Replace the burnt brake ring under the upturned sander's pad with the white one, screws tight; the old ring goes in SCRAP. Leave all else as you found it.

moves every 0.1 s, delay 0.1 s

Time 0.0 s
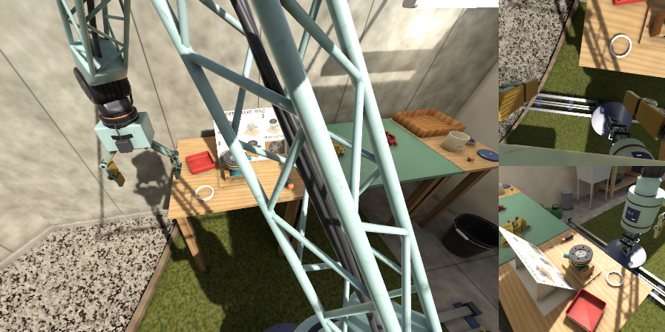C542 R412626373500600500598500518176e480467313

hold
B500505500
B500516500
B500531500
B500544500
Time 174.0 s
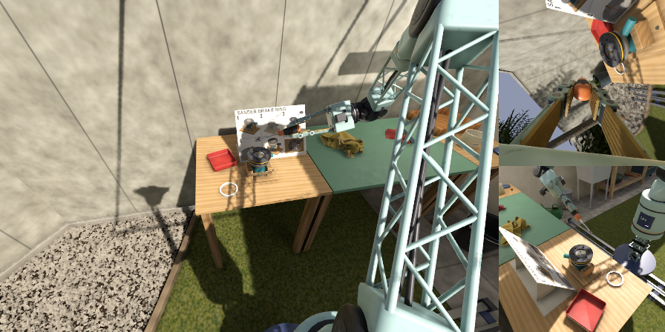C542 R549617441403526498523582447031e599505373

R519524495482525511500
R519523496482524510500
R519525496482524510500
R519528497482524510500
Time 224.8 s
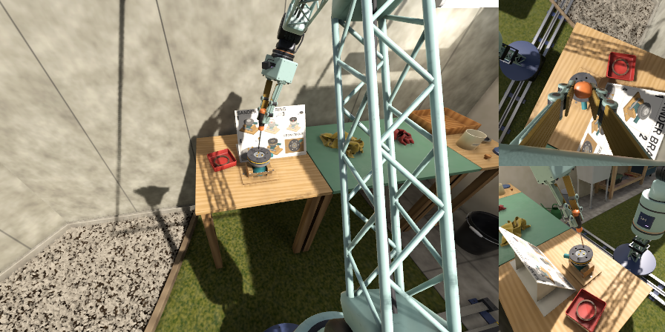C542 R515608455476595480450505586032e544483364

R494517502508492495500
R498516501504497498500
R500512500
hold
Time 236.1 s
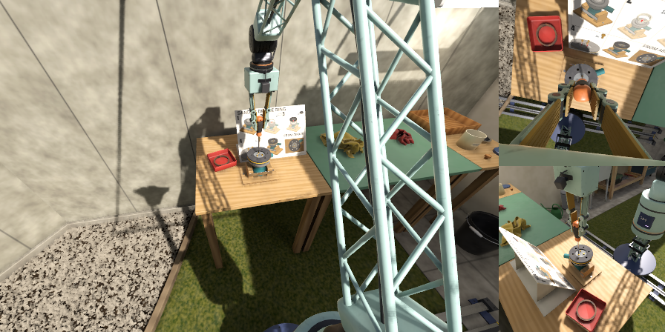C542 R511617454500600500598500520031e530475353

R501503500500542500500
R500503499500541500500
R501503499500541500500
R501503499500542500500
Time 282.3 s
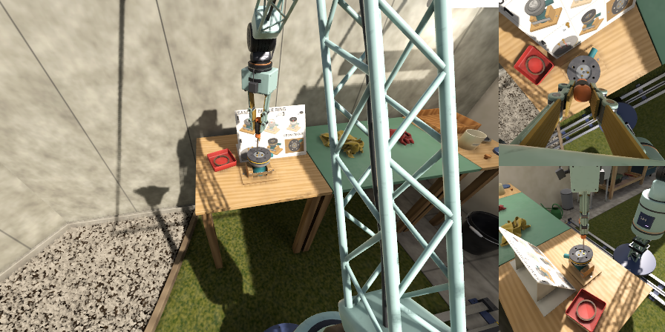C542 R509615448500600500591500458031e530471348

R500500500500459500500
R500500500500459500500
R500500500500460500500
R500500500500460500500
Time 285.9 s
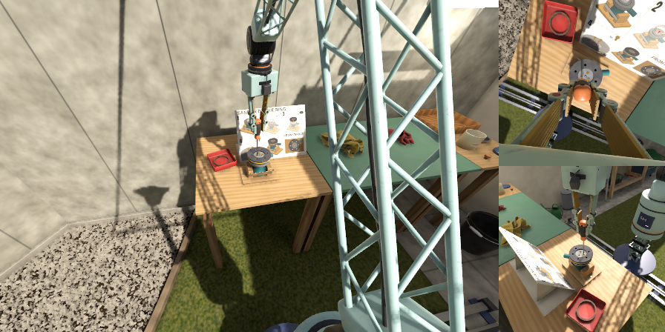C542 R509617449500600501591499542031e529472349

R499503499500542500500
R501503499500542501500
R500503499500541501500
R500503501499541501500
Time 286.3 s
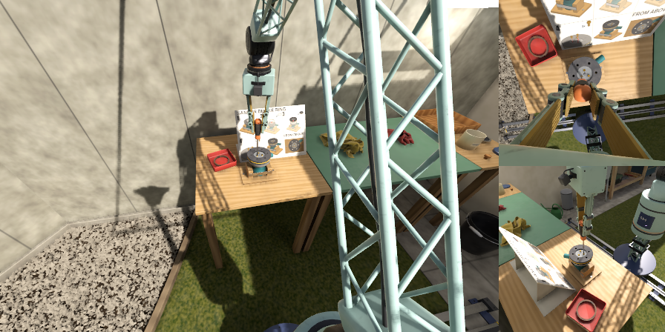C542 R509617448501600501598499482031e529472349

R499503499500542500500
R501503499500542501500
R500503499500541501500
R500503500500542501500
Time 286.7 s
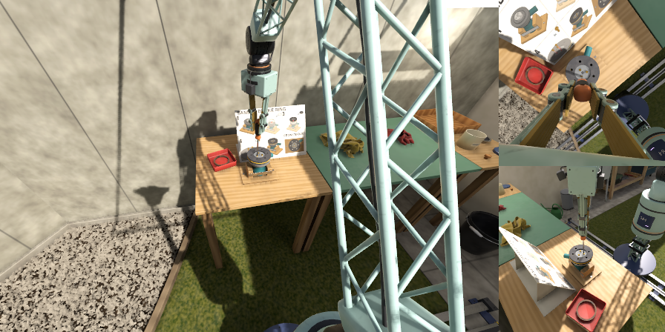C542 R509617448501600500570500429031e529472349

R500503501499542501500
R500503500500542501500
R500503500500541501500
R499503500500541500500
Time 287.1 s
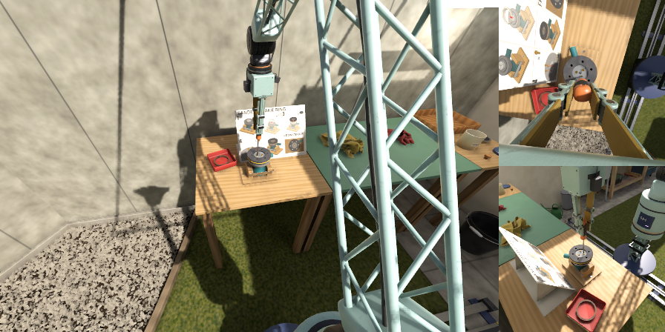C542 R510617448500600500516500401031e529472349

R499503500500542500500
R500503499501542501500
R500503499501541501500
R500503500500541501500
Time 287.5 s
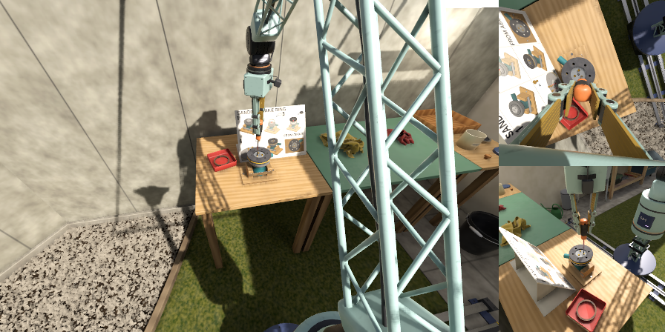C542 R509617448501600500456500410031e529472349

R499503500500542500500
R499501500500538500500
R501497500500523501500
R501493500500504501500
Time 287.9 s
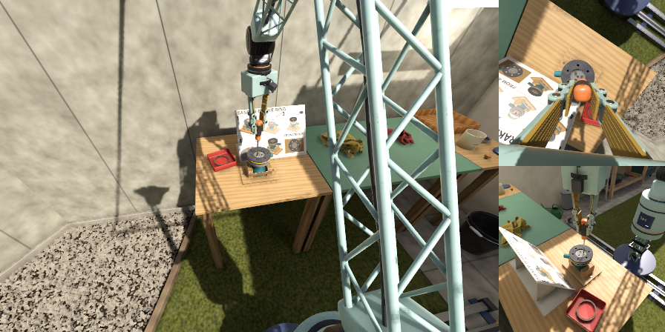C542 R509617448501600500414501449031e529472349

R501493500500483501500
R499496499501467500500
R500500501500460500500
R500500499500459500500
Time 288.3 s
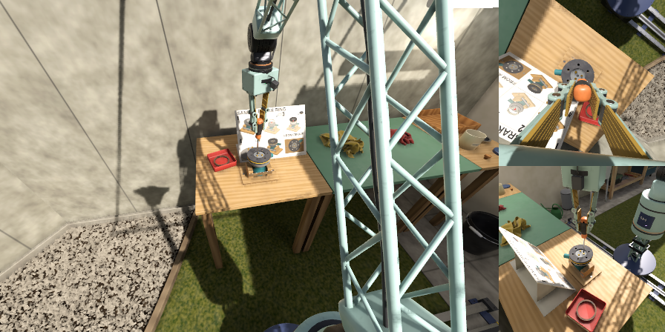C542 R509615448500600500425500434031e530471348

R500500500500459500500
R500500500500459500500
R501499500500460500500
R501500500500460500500
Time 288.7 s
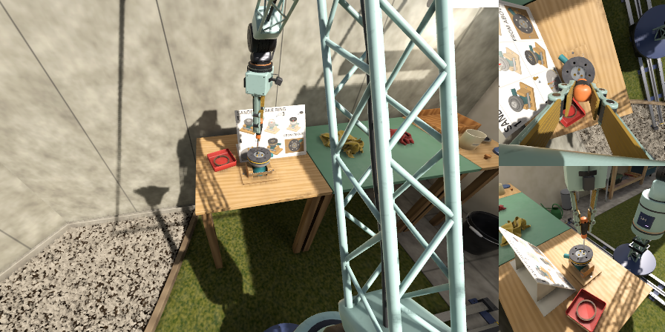C542 R509615448500600500476500403031e530471348

R500500500500459500500
R500500500500459500500
R499499500500459499500
R500499500500459500500
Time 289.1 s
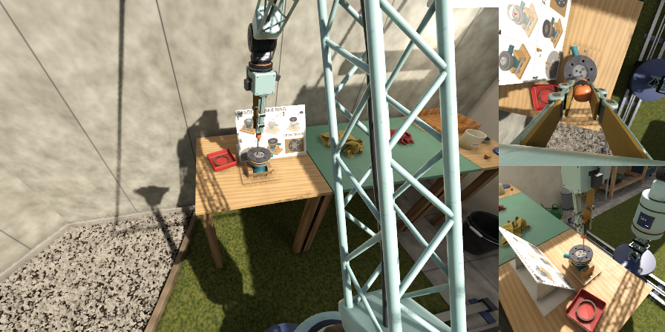C542 R510615448500600500536500407031e530471348

R500500501500459500500
R500500501500459500500
R500500500500459500500
R500500500500459500500
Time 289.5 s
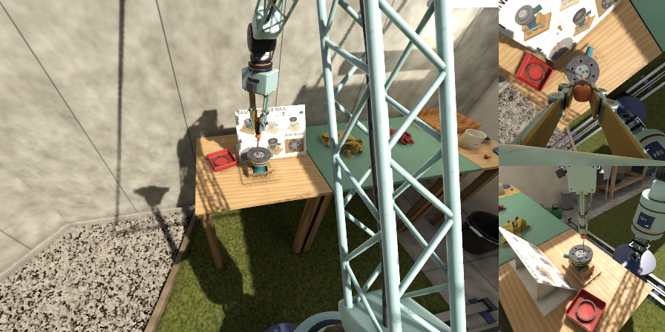C542 R509615448500600500583500444031e530471348

R500500500500459500500
R500500500500459500500
R500500500500459500500
R500500501500459500500
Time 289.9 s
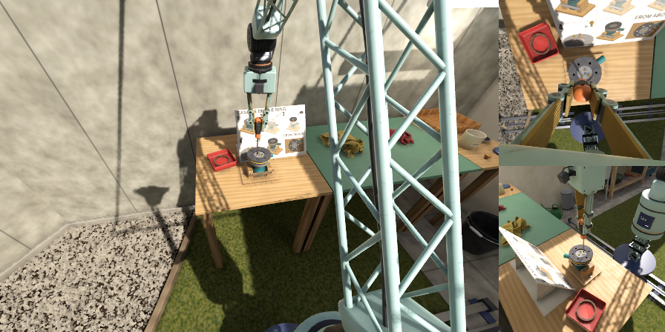C542 R510615448500600500600500502031e530471348

R500499500500459500500
R500499500500459500500
R500500500500459500500
R499500500500459500500
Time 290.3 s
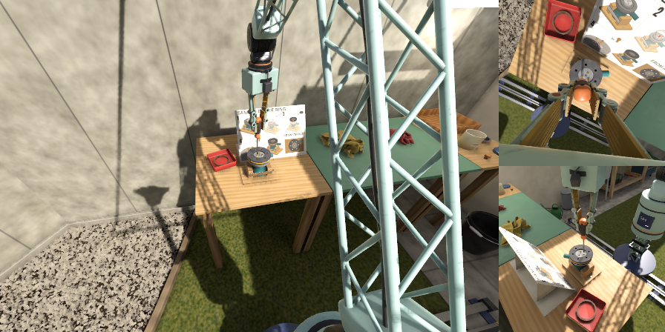C542 R510615448500600500580500560031e530471348

R499500500500459500500
R500499500500459500500
R500500501500460500500
R500500500500460500500
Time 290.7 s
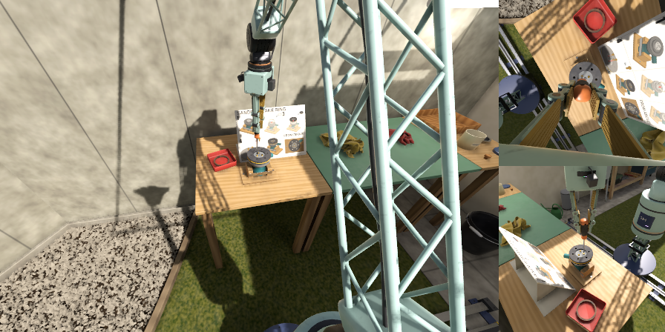C542 R509615448500600500531500595031e529472348

R500500500500459500500
R500500500500459500500
R499500500500459500500
R499500499500464500500
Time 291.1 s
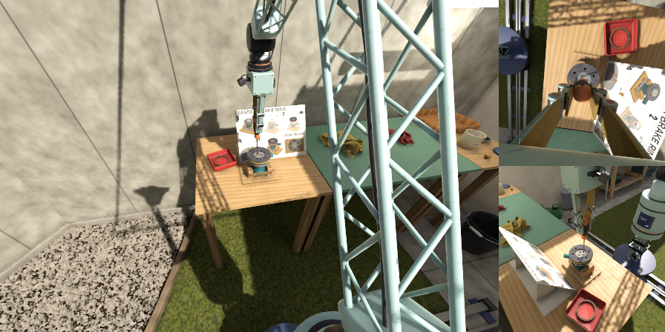C542 R509615448500600500471500596031e529472348

R500500500500479500500
hold
hold
R500499499500500500500
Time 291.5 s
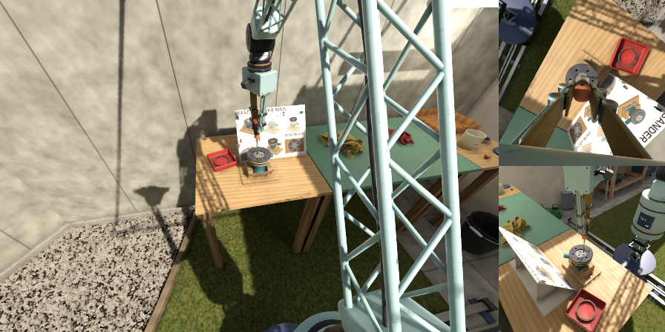C542 R509615448500600500441500581031e529472348

R500500499
R500503500
R500506501
R500507500
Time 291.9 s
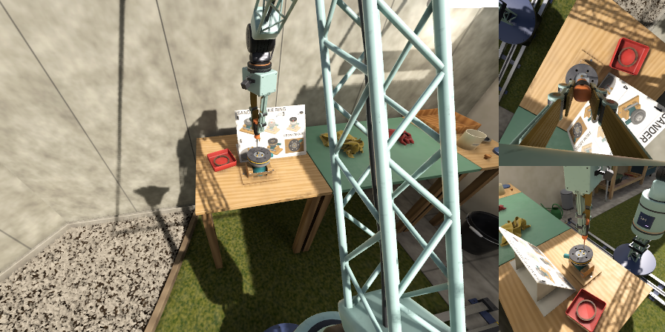C542 R509616448500600500441500581031e529472348

R500505500500504500500
R500503500500520500500
R500503500500535500500
R500503499501541500500
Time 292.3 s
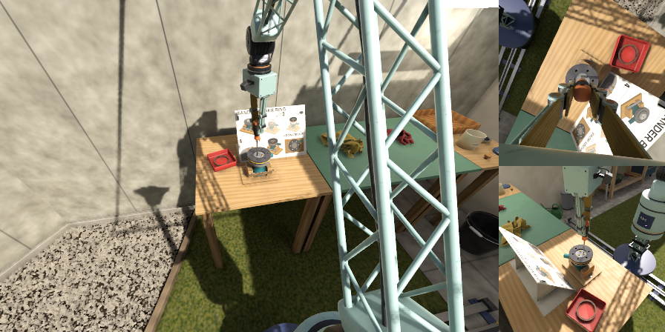C542 R509617449501600500451501587031e529472349

R500503499501541500500
R501503500500541501500
R501503501499542501500
R500503500500542500500
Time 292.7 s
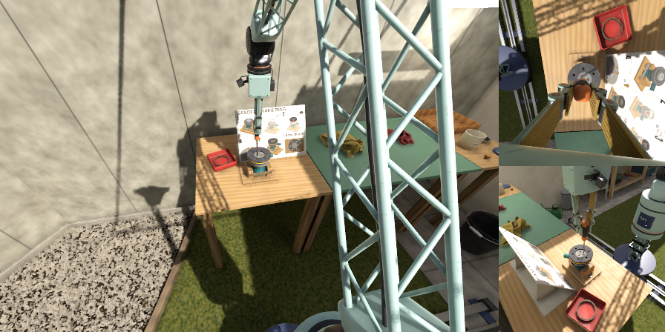C542 R509617448500600500509500600031e529472349

R500503499500542500500
R500503499500542500500
R501503499500542501500
R499503499500541500500
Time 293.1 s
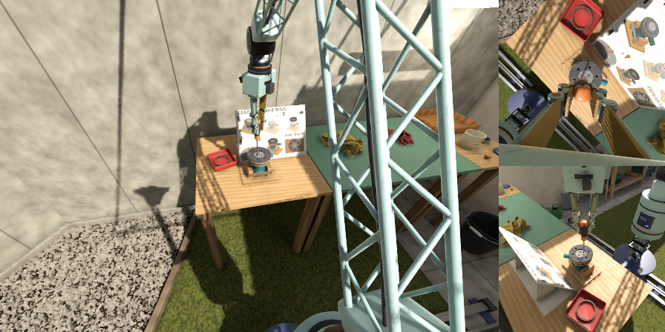C542 R509617448500600500565500576031e529472349

R500503499500541500500
R500503501499542500500
R501503501499542501500
R500503499500542501500
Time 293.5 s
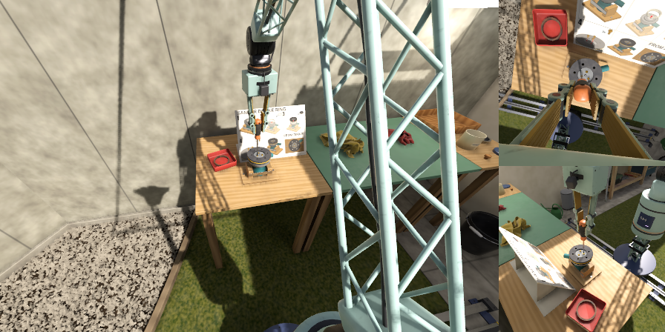C542 R509617448501600500597499525031e529472349

R499503498501542500500
R499503499500541500500
R500503500499541501500
R500503501499542501500
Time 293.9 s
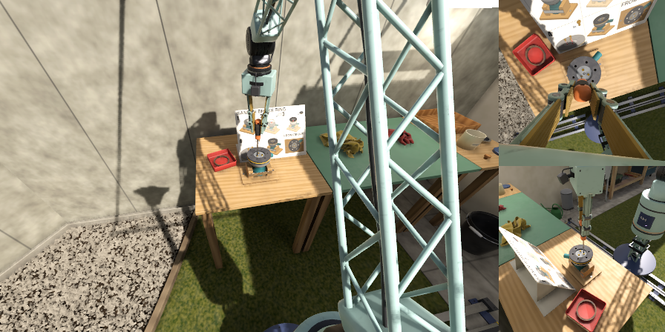C542 R509617448501600501593499464031e529472349

R500503499500542501500
R499503500500542500500
R501503500500541501500
R500503500500541501500
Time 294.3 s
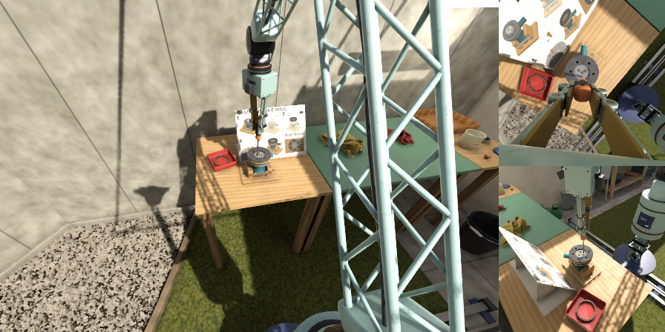C542 R509617448501600500556500417031e529472349

R500503500500542501500
R499503498501542500500
R499503500500541500500
R500503500500541501500
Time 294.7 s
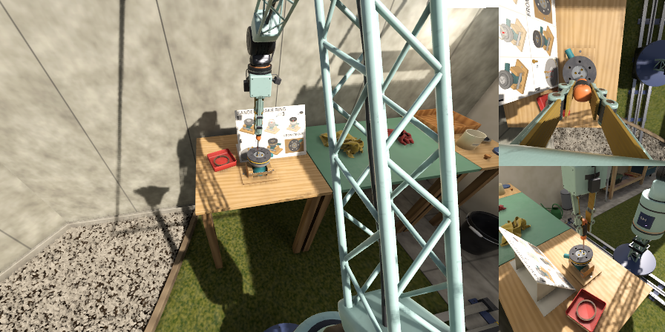C542 R509617448501600500498500400031e529472349

R500503500500542501500
R500503499501542501500
R499503501500542500500
R499503501500542500500
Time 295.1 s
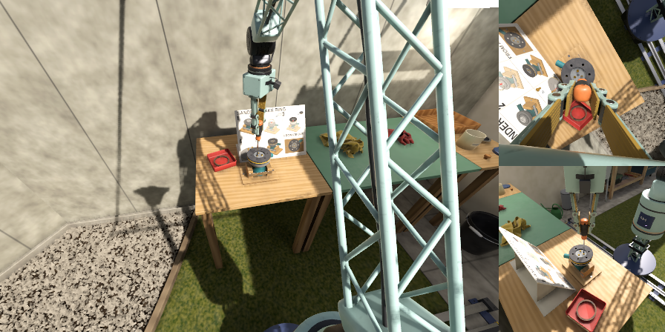C542 R509617448500600500441501419031e529472349

R501501499501535501500
R501496499501519501500
R501493500500500501500
R499494501499479500500
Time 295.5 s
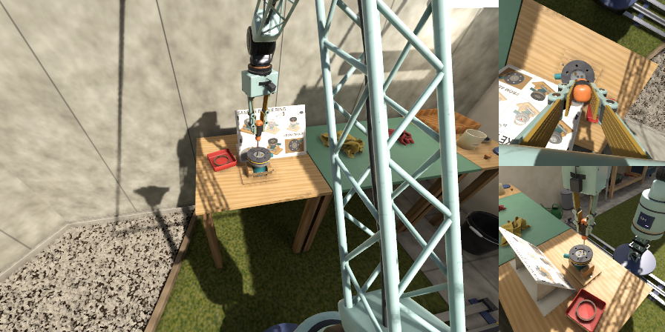C542 R509617448500600501411500455031e529472348

R500498499500465500500
R500500500500459500500
R500499500500459500500
R500499500500460500500
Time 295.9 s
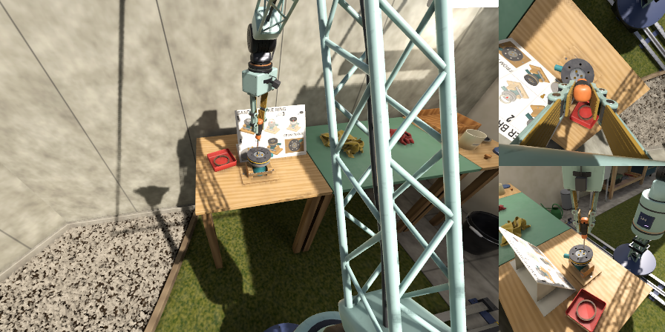C542 R509615448500600500438500421031e530471348

R501500500500460500500
R501499500500459500500
R500500500500459500500
R500500500500459500500
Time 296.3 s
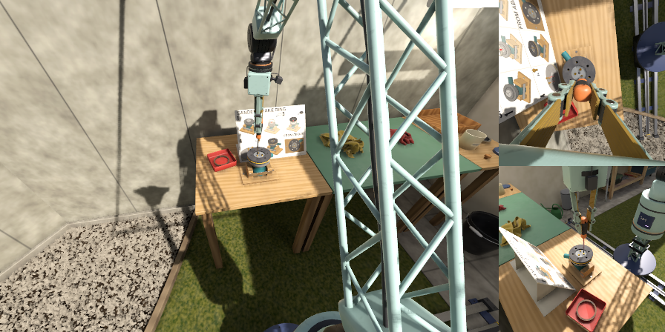C542 R510615448500600500494500400031e530471348

R500500500500459500500
R500500500500459500500
R500500500500459500500
R500500500500459500500
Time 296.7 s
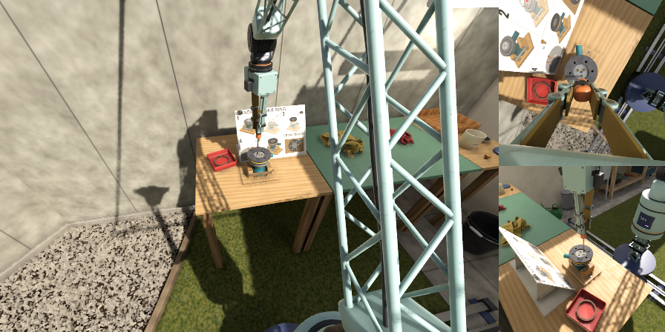C542 R510615448500600500552500415031e530471348

R500499501500460500500
R500499501500459500500
R500500500500459500500
R500501500500459500500
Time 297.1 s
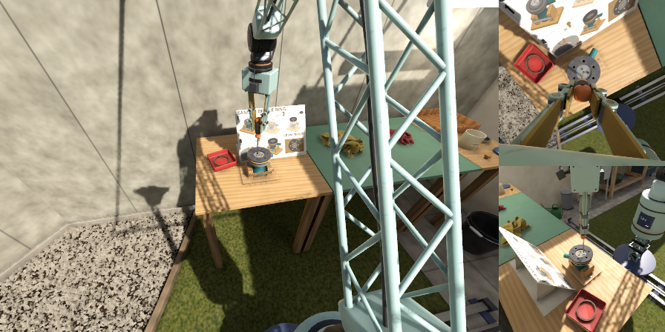C542 R510615448500600500592500460031e530471348

R500500501500459500500
R500499501500459500500
R500500500500459500500
R500500500500459500500
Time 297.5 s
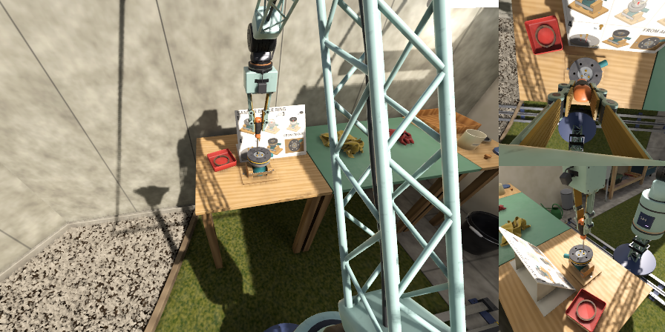C542 R510615448500600500598500521031e530472348

R500500499501459500500
R499500500500459500500
R500499500500459500500
R500500500500459500500
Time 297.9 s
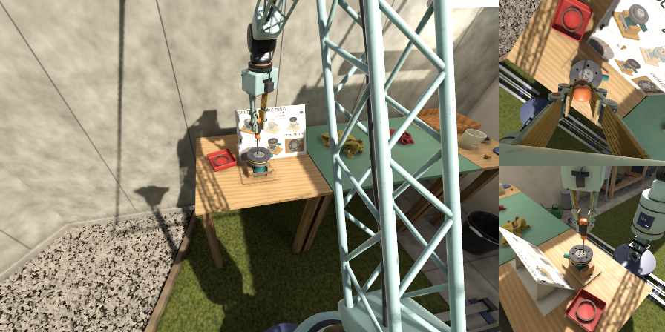C542 R509615448500600500568500573031e529472348

R500500500500459500500
R499500499501459500500
R500500500500460500500
R500499500500459500500
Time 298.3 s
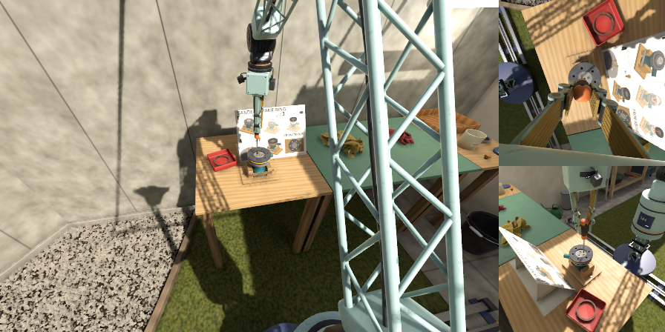C542 R509616448500600500514500599031e529471348

R500499500500459500500
R500500499500459500500
R500499500500467500500
R500500501500483500500
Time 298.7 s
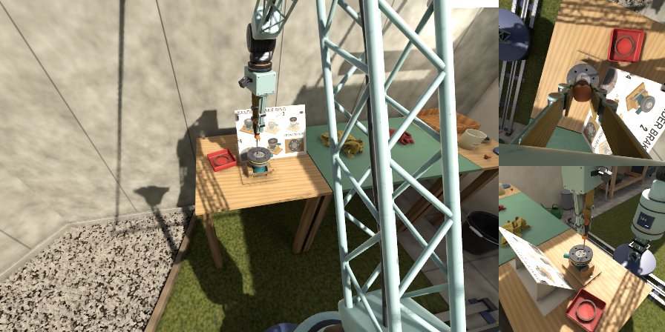C542 R509615448500600500454500589031e529471348

hold
R500500500500500500500
hold
R500501500500499500500
R500504500
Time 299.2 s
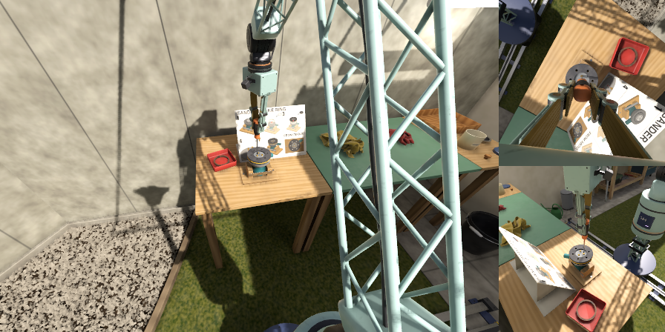C542 R509615448500600500441500581031e529471348

R500506500
R500506500
R500504500500508500500
R500503500500524500500
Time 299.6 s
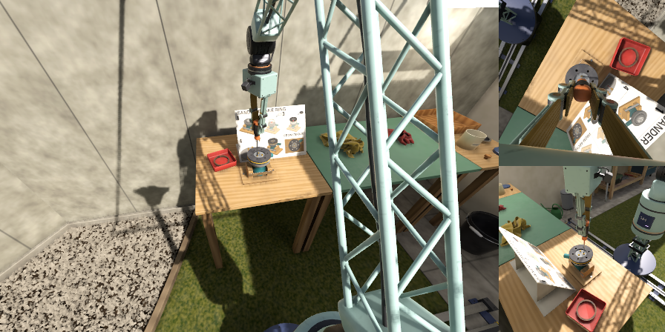C542 R509617448500600500441500580031e529472349

R500503500500536500500
R500503500500541500500
R500503500500542500500
R500503500500542500500
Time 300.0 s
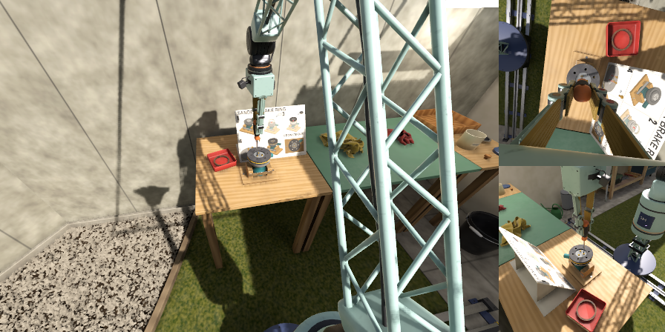C542 R509617448500600500482500598031e529472349

R500503500500541500500
R500503500500541500500
R500503499500542500500
R500503499500542500500
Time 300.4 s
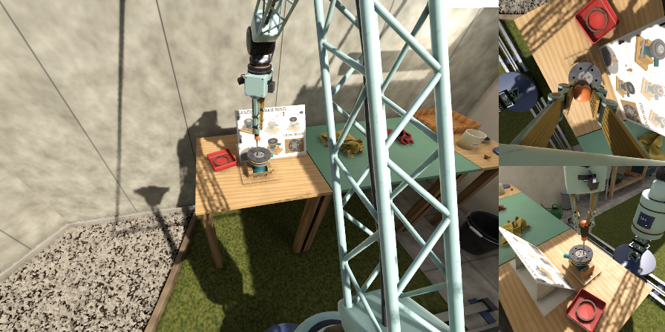C542 R509617449500600500542500591031e529472349

R500503499500542500500
R501503499500542501500
R501503499500541501500
R499503499500541500500
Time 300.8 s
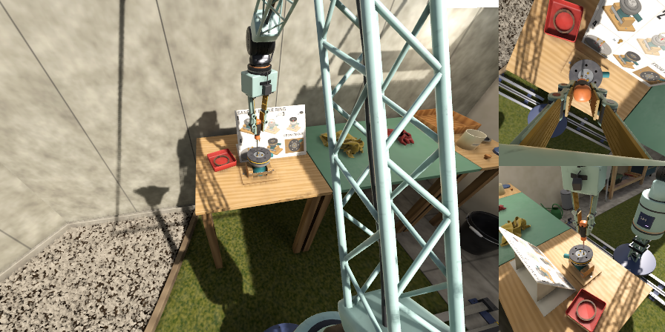C542 R509617448500600500587499550031e529472349

R499503500499542500500
R499503501499542500500
R501503500500542501500
R500503500500541501500
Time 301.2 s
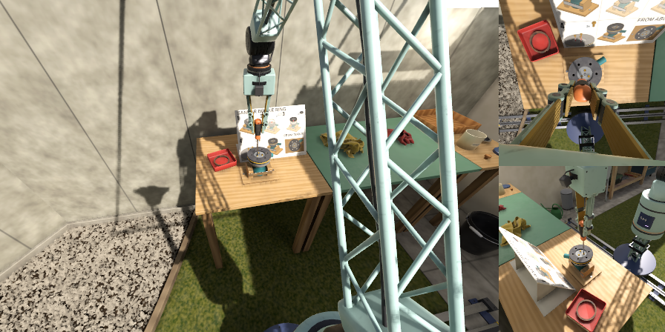C542 R509617448501600500600499491031e529472349

R501503499500541501500
R501503499500542501500
R500503499500542501500
R499503501499542500500
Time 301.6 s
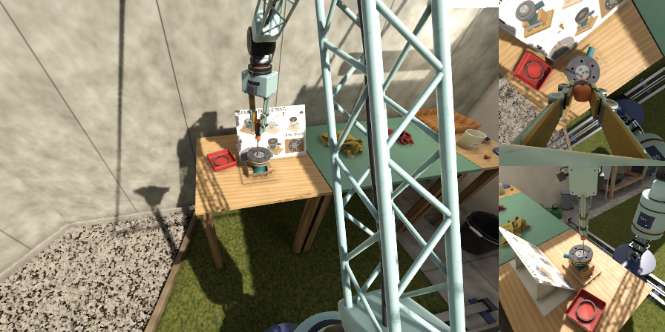C542 R510617448500600500576500436031e529472349

R499503500500541500500
R500503500500541501500
R500503498501542501500
R500503500500542501500
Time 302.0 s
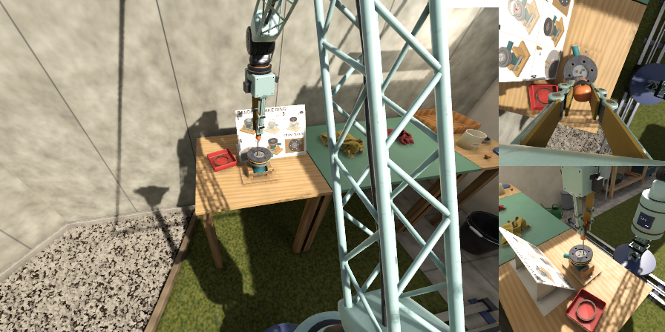C542 R509617448501600500526500403031e529472349

R499503502499541500500
R499503500500541500500
R500503499501542501500
R501503499501542501500
